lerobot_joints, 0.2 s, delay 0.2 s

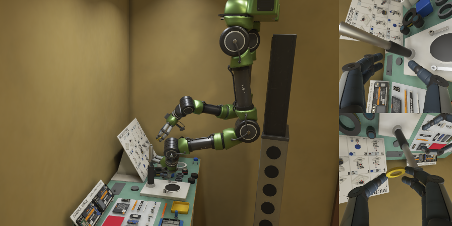R joints -38 -9 111 -37 -77 -63, 476 12 1050, 48 43 -77, -47 86 18, 32, tips 0 -25 145, 12 28 147, -12 20 146. L joints 11 -18 96 28 -76 -38, 430 148 927, 69 -51 -50, -62 -7 -78, 54, tips 0 36 145, 12 -35 146, -12 -35 146. Torso joints 832. Base. Camera -105 1579 1591, 31 -92 -23, -95 -32 3
{"right_j1.pos": -37.9, "right_j2.pos": -8.7, "right_j3.pos": 111.3, "right_j4.pos": -37.4, "right_j5.pos": -77.0, "right_j6.pos": -62.9, "right_grip.pos": 25, "right_thumb_x.pos": 0.0, "right_thumb_y.pos": -25.4, "right_thumb_z.pos": 144.8, "right_index_x.pos": 11.5, "right_index_y.pos": 27.5, "right_index_z.pos": 146.6, "right_middle_x.pos": -11.5, "right_middle_y.pos": 20.3, "right_middle_z.pos": 145.6, "left_j1.pos": 11.2, "left_j2.pos": -18.4, "left_j3.pos": 95.9, "left_j4.pos": 28.0, "left_j5.pos": -76.3, "left_j6.pos": -37.7, "left_grip.pos": 43, "left_thumb_x.pos": 0.0, "left_thumb_y.pos": 36.5, "left_thumb_z.pos": 144.9, "left_index_x.pos": 11.5, "left_index_y.pos": -34.8, "left_index_z.pos": 146.4, "left_middle_x.pos": -11.5, "left_middle_y.pos": -35.1, "left_middle_z.pos": 146.0, "t1.pos": 831.9, "forward.pos": 0.0, "left.pos": 0.0, "turn_left.pos": 0.0}

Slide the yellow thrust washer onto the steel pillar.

{"right_j1.pos": -39.5, "right_j2.pos": -1.6, "right_j3.pos": 104.9, "right_j4.pos": -29.8, "right_j5.pos": -67.0, "right_j6.pos": -78.5, "right_grip.pos": 14, "right_thumb_x.pos": 0.0, "right_thumb_y.pos": -19.5, "right_thumb_z.pos": 144.0, "right_index_x.pos": 11.5, "right_index_y.pos": 18.6, "right_index_z.pos": 144.6, "right_middle_x.pos": -11.5, "right_middle_y.pos": 20.8, "right_middle_z.pos": 145.6, "left_j1.pos": 15.9, "left_j2.pos": -16.4, "left_j3.pos": 92.3, "left_j4.pos": 43.9, "left_j5.pos": -87.8, "left_j6.pos": -13.3, "left_grip.pos": 43, "left_thumb_x.pos": 0.0, "left_thumb_y.pos": 36.7, "left_thumb_z.pos": 145.0, "left_index_x.pos": 11.5, "left_index_y.pos": -34.8, "left_index_z.pos": 146.4, "left_middle_x.pos": -11.5, "left_middle_y.pos": -35.4, "left_middle_z.pos": 146.1, "t1.pos": 831.9, "forward.pos": 0.0, "left.pos": 0.0, "turn_left.pos": 0.0}
